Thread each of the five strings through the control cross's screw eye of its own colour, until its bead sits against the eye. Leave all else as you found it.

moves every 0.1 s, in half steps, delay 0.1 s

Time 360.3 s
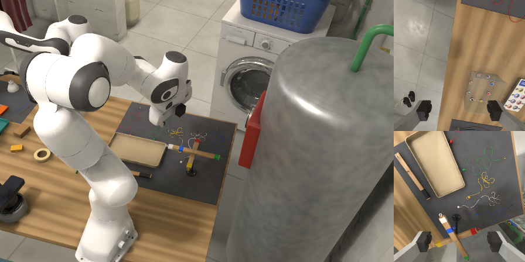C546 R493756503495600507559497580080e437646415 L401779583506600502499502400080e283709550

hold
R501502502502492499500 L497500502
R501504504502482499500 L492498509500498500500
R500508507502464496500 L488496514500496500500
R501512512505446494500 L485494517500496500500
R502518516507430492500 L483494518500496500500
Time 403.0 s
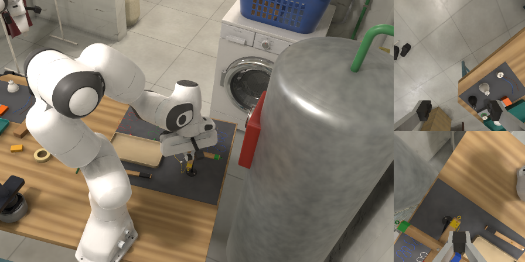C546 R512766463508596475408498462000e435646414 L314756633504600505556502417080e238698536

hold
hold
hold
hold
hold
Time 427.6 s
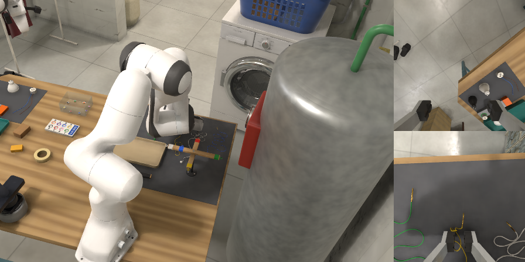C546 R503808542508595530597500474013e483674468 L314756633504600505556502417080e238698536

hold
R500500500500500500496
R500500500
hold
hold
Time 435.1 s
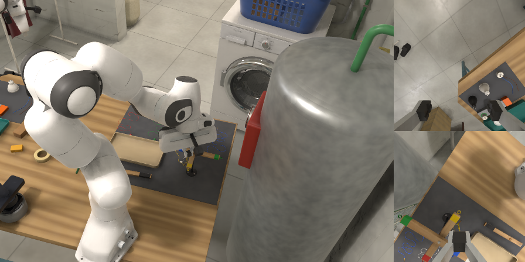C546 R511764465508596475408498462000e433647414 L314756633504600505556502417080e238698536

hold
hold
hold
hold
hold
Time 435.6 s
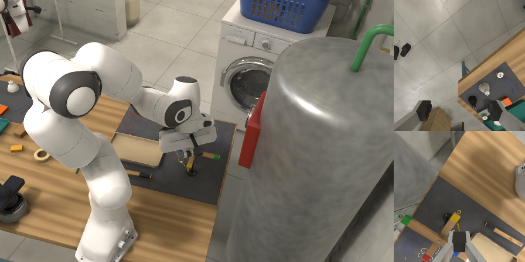C546 R511764465509597475408498462000e433647414 L314756633504600505556502417080e238698536

hold
hold
hold
hold
hold
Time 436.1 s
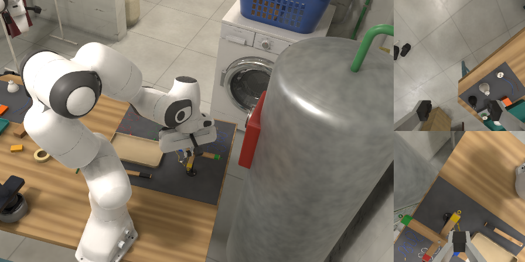C546 R511764465509597475408498462000e433647414 L314756633504600505556502417080e238698536

hold
hold
R503500498
R505500494
R506498491
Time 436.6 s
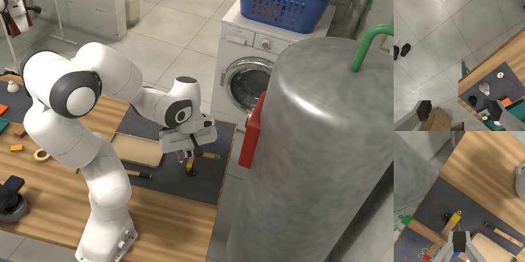C546 R512764464508597475408498462000e433647414 L314756633504600505556502417080e238698536

R509496488
R509496486
R509496486
R507498490
R505502494
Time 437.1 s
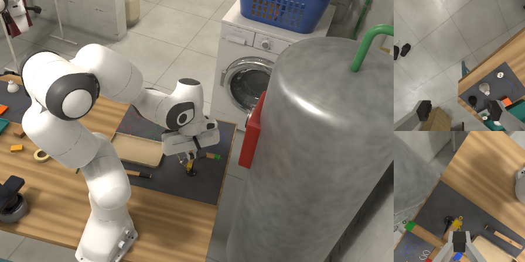C546 R514763461509597476408498462000e432647413 L314756633504600505556502417080e238698536

R502504499
R498506504
R496506505
R498506504
R498506504
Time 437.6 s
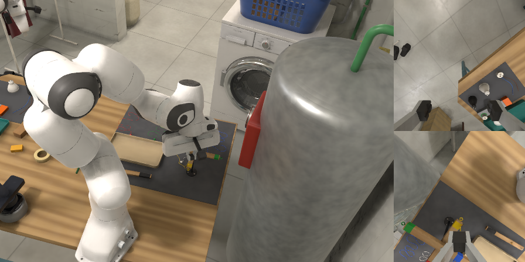C546 R514764461509597475408498462000e434647414 L314756633504600505556502417080e238698536

R498506504
R498508504
R498508504
R498506504
R500506503
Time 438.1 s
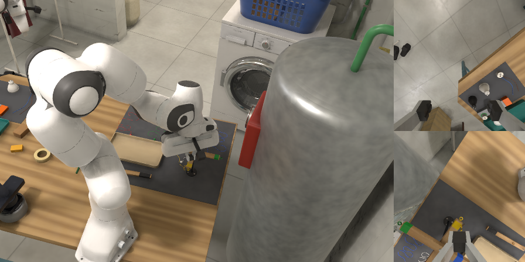C546 R514766463509597475408498462000e435646415 L314756633504600505556502417080e238698536

R500508503
R497508502
R497506502
R498506504
R498508504
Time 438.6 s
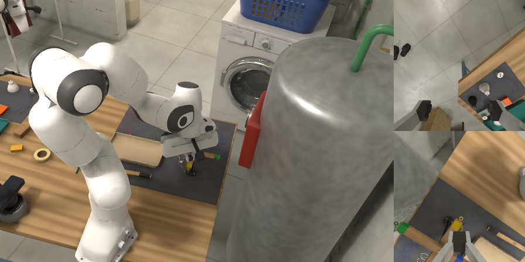C546 R513768463508597475408498462000e437646416 L314756633504600505556502417080e238698536

R500508503
R500508503
R498508504
R498506504
R500506503
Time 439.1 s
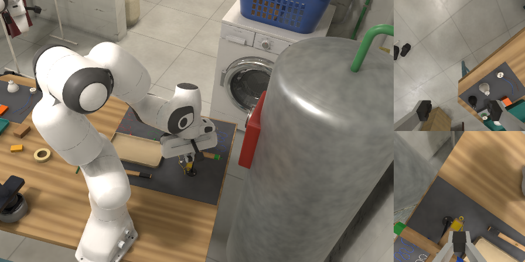C546 R513770464509597475408498462000e439646418 L314756633504600505556502417080e238698536

R498508501
R500508500
R500506500
hold
hold
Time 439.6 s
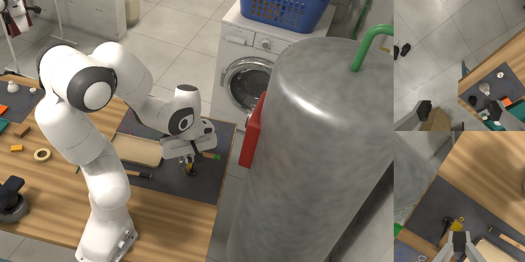C546 R513772465508597475408498462000e441645419 L314756633504600505556502417080e238698536

hold
hold
hold
R500496500e491502504
R500490500
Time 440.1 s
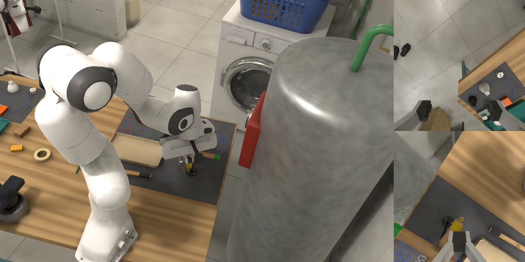C546 R513772465509597475408498462000e440646419 L314756633504600505556502417080e238698536

R500482500
R500476500
R500472500500496500500
R500472497497488500500
R501474494497476500500
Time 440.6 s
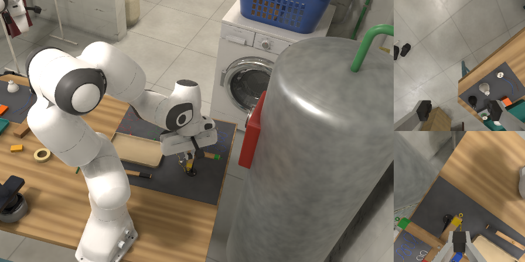C546 R513765464510596475409498458000e434647415 L314756633504600505556502417080e238698536

R502478493499466498500
R501482492499464498500
R500486493496466498500
R501490494497476500500
R500494497500488500500
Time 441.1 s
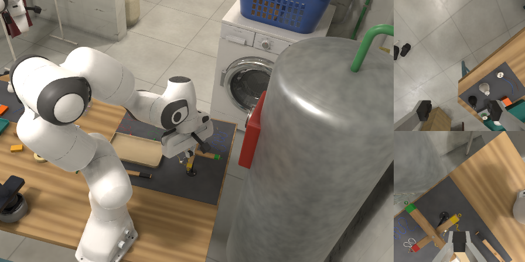C546 R513761462518596477426498432000e427648409 L314756633504600505556502417080e238698536

R502498499500496500500
hold
R500500500
hold
hold
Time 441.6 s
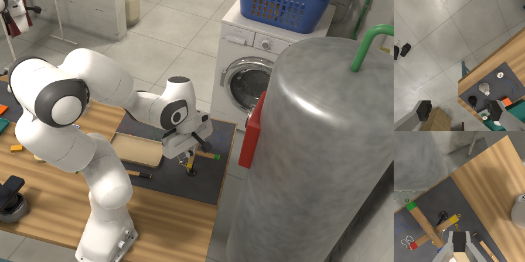C546 R513760462518596478428498431000e427648408 L314756633504600505556502417080e238698536

hold
hold
hold
hold
R500500500500498500500
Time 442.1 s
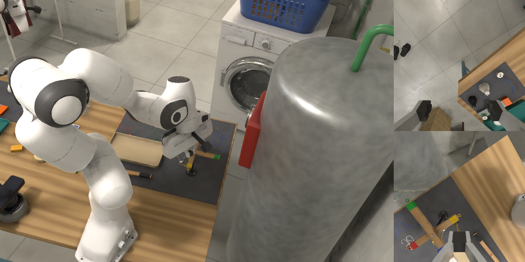C546 R513760462518596478428498431000e427648408 L314756633504600505556502417080e238698536

hold
hold
R491500504498498501500
R477498510498494504500
R461496518496488508500
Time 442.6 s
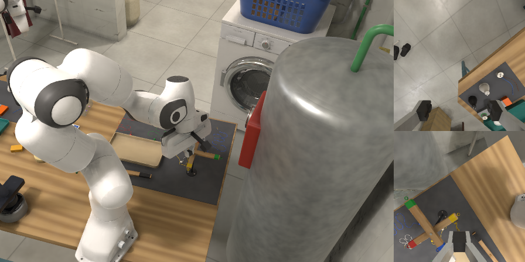C546 R511760463518596477430496429000e426649407 L314756633504600505556502417080e238698536

R442494526493482510500
R425488537491476512500
R415480547494470512500e486512463
R418474555499468508500e487512460
R429464559505470504500e492512460
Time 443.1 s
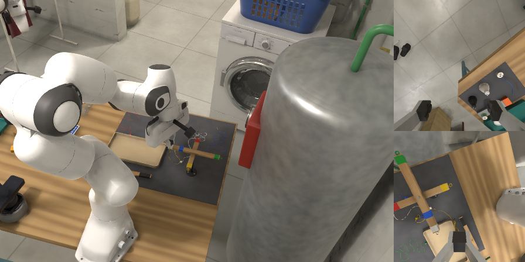C546 R491756474516596476450487415000e423651398 L314756633504600505556502417080e238698536

R445450567510468500500
R464436575513466497500
R485424577513466497500
R503416576512466499500
R515414576509466498500
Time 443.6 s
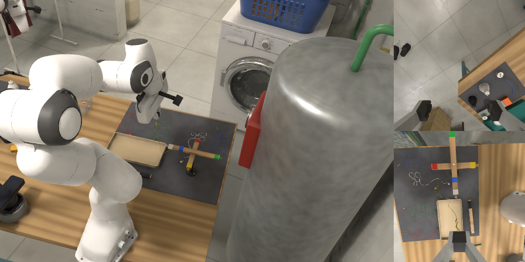C546 R482737493523597493479497402000e425652392 L314756633504600505556502417080e238698536

R524412575506466498500e522486526
R527412565503468498500
R522414556502470499500
R517418545502472499500
R514422535502474496500
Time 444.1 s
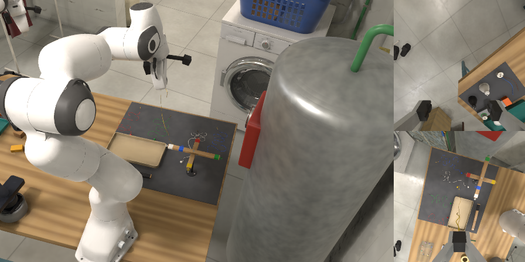C546 R488713510525597503510500401000e432649398 L314756633504600505556502417080e238698536

R508426524502478496500
R505432516500480497500
R504432512500480497500
R504432512500480497500
R503442510500484497500e501500504
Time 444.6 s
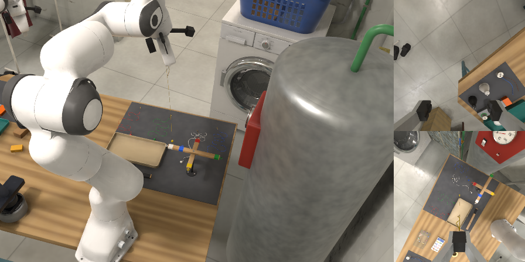C546 R490694515527596509531500405000e435648398 L314756633504600505556502417080e238698536

R503456508500488497500
R504470505502492499500
R501482502500496500500
R501492502
hold
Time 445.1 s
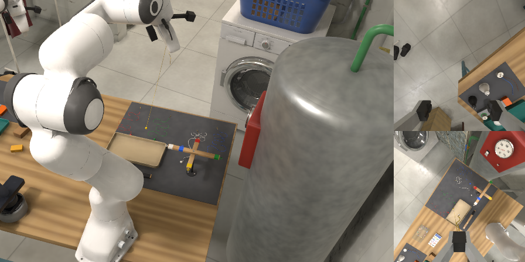C546 R490686516527596511538500407000e435648398 L314756633504600505556502417080e238698536

hold
hold
hold
hold
hold
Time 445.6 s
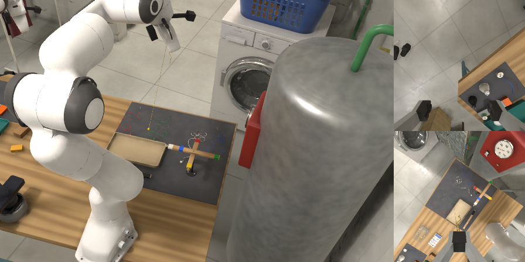C546 R490686516527596511538500407000e435648398 L314756633504600505556502417080e238698536

hold
hold
hold
hold
hold
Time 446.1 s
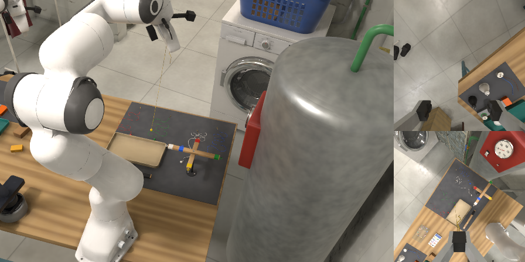C546 R490686516527596511538500407000e435648398 L314756633504600505556502417080e238698536

hold
hold
hold
hold
hold
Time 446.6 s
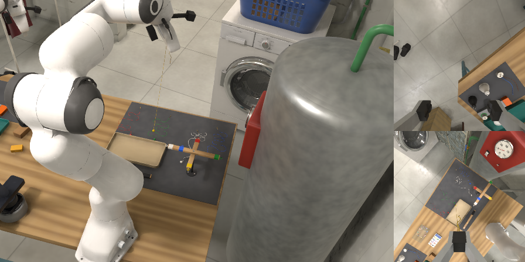C546 R490686516527596511538500407000e435648398 L314756633504600505556502417080e238698536

hold
hold
hold
hold
hold
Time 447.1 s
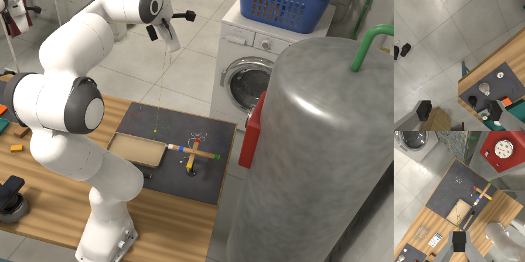C546 R490686516527596511538500407000e435648398 L314756633504600505556502417080e238698536

hold
hold
hold
hold
hold
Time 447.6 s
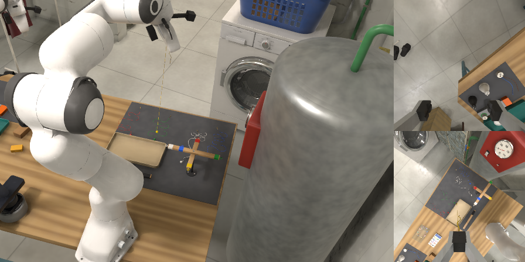C546 R490686516527596511538500407000e435648398 L314756633504600505556502417080e238698536

hold
hold
R502504503
R506508508500502500500
R513516513500506500500
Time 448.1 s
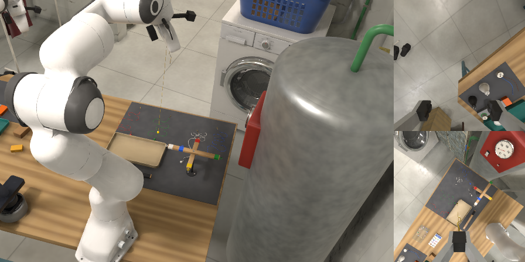C546 R491687517527596511537500407000e435648399 L314756633504600505556502417080e238698536

R516522518500508500500
R524528525500510503500
R527534529500514503500
R527542525500516503500
R520548520501516502500
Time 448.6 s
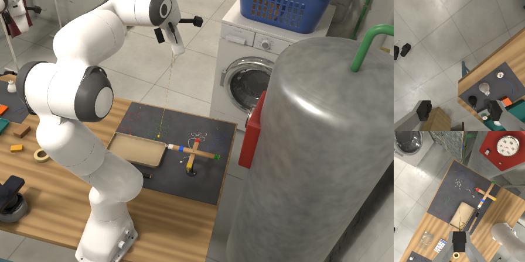C546 R497695524526596507526500403000e440646408 L314756633504600505556502417080e238698536

R510560507501518502500
R498572494500520503500
R487580480498522501500
R479588466498524501500
R474592457501524502500
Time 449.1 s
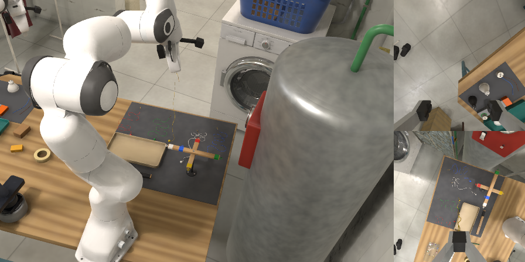C546 R496716521525597501505500400000e440646410 L314756633504600505556502417080e238698536

R472592453501526502500e477504487
R470592450498526501500e478504491
R470594447498526501500e484504492
R472590446498526501500e487504493
R470586445498526501500
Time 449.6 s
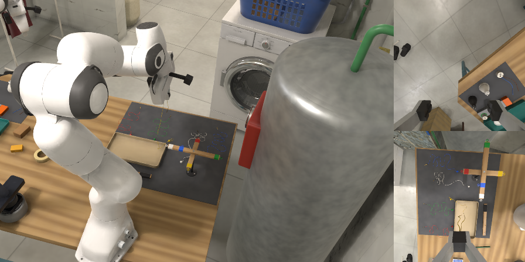C546 R488742507524597494479499402000e435647407 L314756633504600505556502417080e238698536

R470578440498526501500
R471572436497524500500
R476564433496524501500
R487556430494524502500
R502544430492522503500
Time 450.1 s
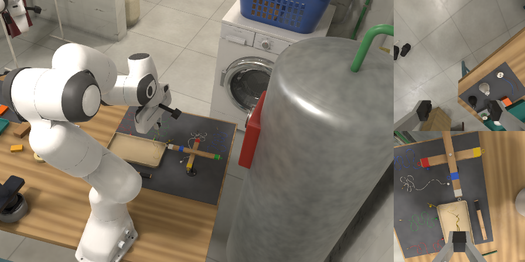C546 R482761489521597486456497410000e431648404 L314756633504600505556502417080e238698536

R517532429490522503500
R534516436490522503500
R552504446491522502500
R566494455496522498500e493500518
R574488461501520494500e492500519
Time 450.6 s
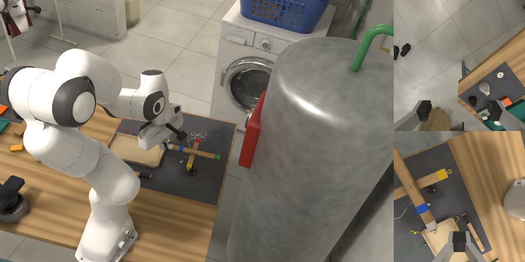C546 R493765472515596476438490422000e430648405 L314756633504600505556502417080e238698536

R569484472504516492500
R560486480506514491500
R549490482504510492500
R539494482502506493500
R527498487
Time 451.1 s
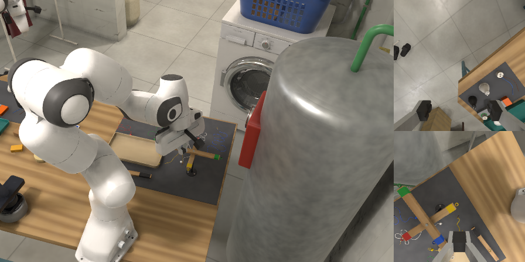C546 R509763466518596478428497430000e430648407 L314756633504600505556502417080e238698536

R516500491500502497500
R508500494
R505500496
hold
hold
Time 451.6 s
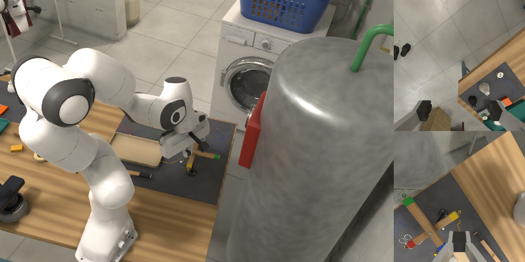C546 R511763464519596478428498431000e430648408 L314756633504600505556502417080e238698536

hold
hold
hold
hold
hold
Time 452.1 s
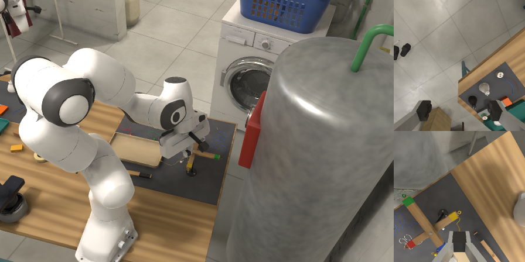C546 R511763464519596478428498431000e430648408 L314756633504600505556502417080e238698536

hold
R500500497
R500502497
R503504498
R503506498
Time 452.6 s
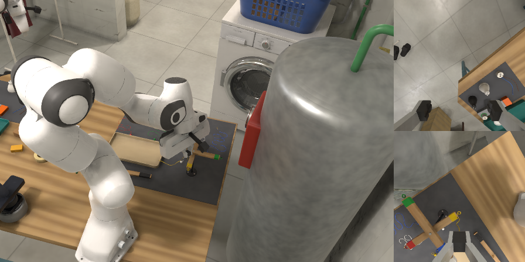C546 R511763464519596478428498431000e430648408 L314756633504600505556502417080e238698536

R504506495
R504506495
R502504496
hold
R500502500
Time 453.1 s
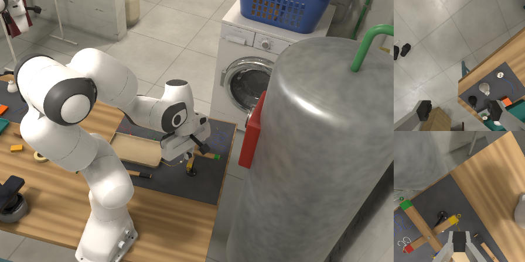C546 R512764463519596478428498431000e431647409 L314756633504600505556502417080e238698536

hold
hold
hold
hold
hold
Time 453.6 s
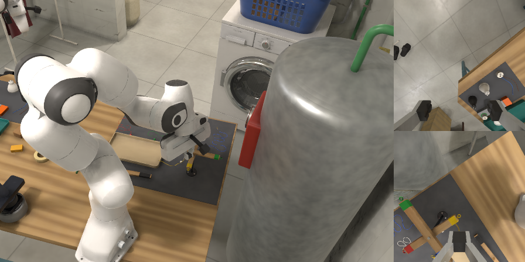C546 R512765463519596478428498431000e431647409 L314756633504600505556502417080e238698536

hold
hold
hold
hold
hold
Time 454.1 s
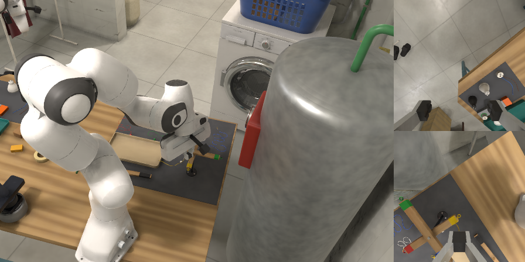C546 R512765463519596478428498431000e431647409 L314756633504600505556502417080e238698536

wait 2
R499500498
R498502497
R496504498
R496506498
R497506500
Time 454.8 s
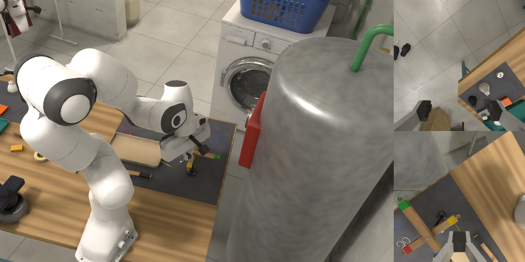C546 R511765463519596478428498431000e431647409 L314756633504600505556502417080e238698536

R498506501
R497506502
R497508502
R498508501
hold
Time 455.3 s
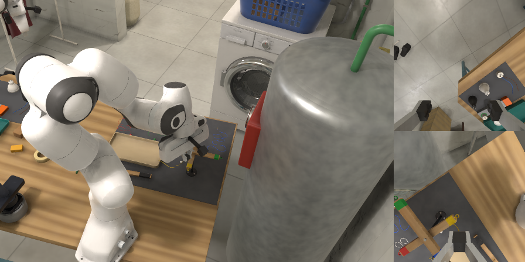C546 R511767463519596478428498431000e432647410 L314756633504600505556502417080e238698536

R500502503
hold
hold
hold
hold
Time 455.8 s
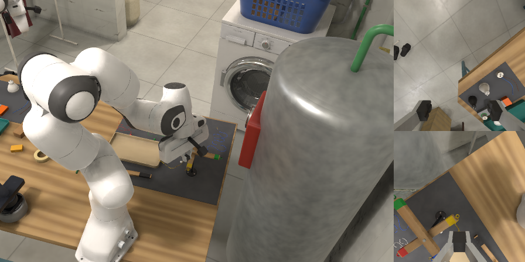C546 R510768463519596478428498431000e433647411 L314756633504600505556502417080e238698536

hold
hold
hold
hold
hold
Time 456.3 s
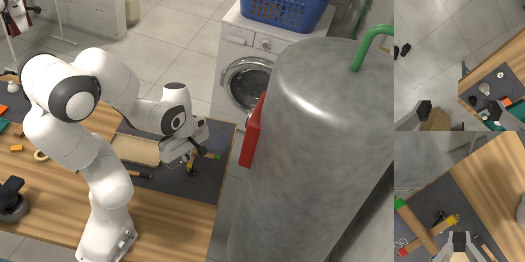C546 R510768463519596478428498431000e433647411 L314756633504600505556502417080e238698536

hold
hold
hold
hold
hold
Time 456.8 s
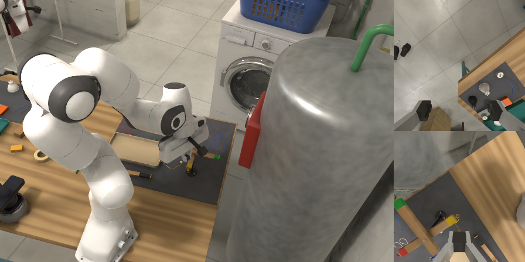C546 R510768463519596478428498431000e433647411 L314756633504600505556502417080e238698536

R500498500
R500494500
R500488500
R500484500
R500484500
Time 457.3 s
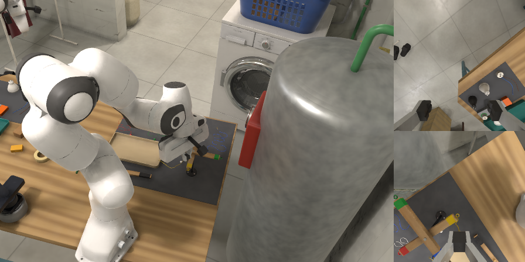C546 R510766463519596478428498431000e431647409 L314756633504600505556502417080e238698536

R500486500
R502488499
R503490498
R505494496
R505496496
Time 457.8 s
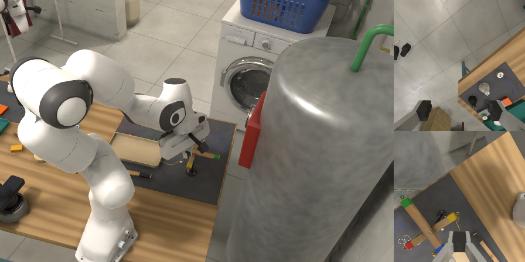C546 R511762463519596478428498431000e429648407 L314756633504600505556502417080e238698536

R508498497
R508498497
hold
R502500499
R502500499
